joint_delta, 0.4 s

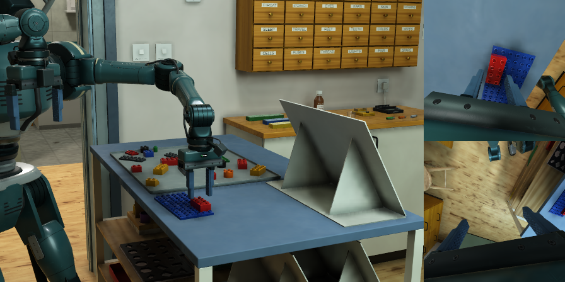R joints 118 51 -94 117 -66 98 -113, 369 -194 287, 0 0 -100, 0 100 0, 110. L joints 89 31 -105 74 -86 74 10, 552 186 49, 0 -1 -100, -54 -84 0, 43. Torso joints 433. Base. Camera 1318 -1042 503, -50 84 -21, 86 51 0

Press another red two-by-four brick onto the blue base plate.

L547680487709473515672501 B500500500
